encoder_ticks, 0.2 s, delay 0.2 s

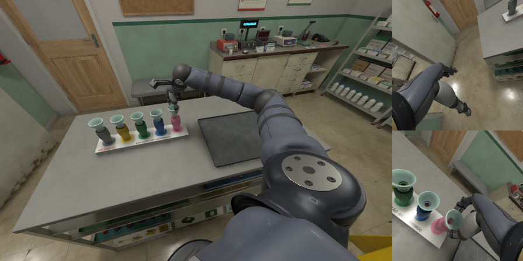R joints 73 58 -64 97 54 -77 52, 620 -339 182, 1 3 -100, 96 -27 1, 52, tips 15 8 125, 23 75 125, 6 76 125, -10 41 60, -22 40 54. L joints -29 69 73 118 85 -98 7, 349 505 295, 0 0 -100, -100 0 0, 96, tips 15 12 123, 21 -106 124, 4 -106 125, -13 -107 122, -28 -104 102. Torso joints 724. Base. Head -41 45. Camera 112 -53 579, 54 -46 -70, -65 -76 0
2874,2706,1317,3148,2663,1175,2644,52,15,8,125,23,75,125,6,76,125,-10,41,60,-22,40,54,1714,2828,2874,3387,3012,931,2130,96,15,12,123,21,-106,124,4,-106,125,-13,-107,122,-28,-104,102,724,0,0,2048,1586,2557

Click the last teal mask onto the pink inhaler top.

2858,2709,1314,3151,2652,1189,2650,38,16,14,125,23,72,125,6,73,125,-10,41,60,-21,40,54,1714,2828,2875,3388,3012,931,2130,96,15,12,123,21,-106,124,4,-106,125,-13,-107,122,-28,-104,102,724,0,0,2048,1586,2557
